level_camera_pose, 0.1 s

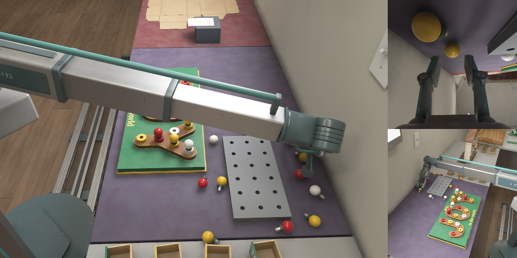R 292 654 663, 0 71 71, -100 0 0, 39. Base. Camera 1457, 0 69 73, 100 0 0
R573663416500571571400500500039 B500500500

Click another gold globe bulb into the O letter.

R573668417500571571400500500039
